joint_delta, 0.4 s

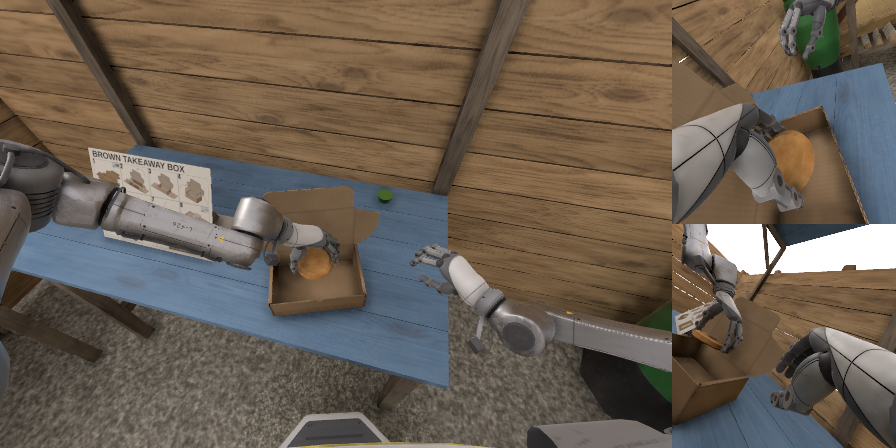R joints 10 72 -59 111 -100 -30 160, 471 -228 175, 56 43 -71, 63 34 70, 29, tips 15 28 134, 25 73 136, 6 74 136, -11 74 131. L joints 74 47 -109 112 38 -20 45, 528 33 133, -7 -3 -100, -36 93 0, 94, tips 10 3 133, 25 -106 136, 7 -109 135, -11 -106 131. Torso joints 869. Base. Camera 132 -5 764, 64 -3 -76, -5 -100 0

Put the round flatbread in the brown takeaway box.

R500500500500500500500499t500500500i500499500m500499500r500499500 L498494495489503509492485t498495500i500503500m500501500r500502500 B500500500
